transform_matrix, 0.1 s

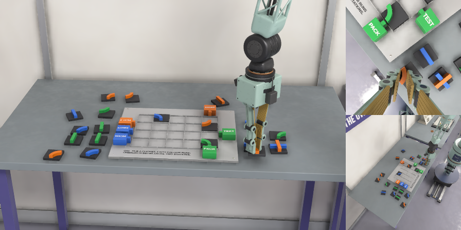R 498 -335 65, 0 0 -100, -70 -71 0, 16. Base. Camera 645 1169 926, 7 -89 -45, -100 -8 0
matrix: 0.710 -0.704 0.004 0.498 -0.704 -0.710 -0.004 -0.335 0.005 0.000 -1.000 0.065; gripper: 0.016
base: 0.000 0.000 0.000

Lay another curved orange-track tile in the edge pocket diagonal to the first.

matrix: 0.710 -0.704 0.000 0.522 -0.704 -0.710 0.000 -0.362 0.000 0.000 -1.000 0.085; gripper: 0.000
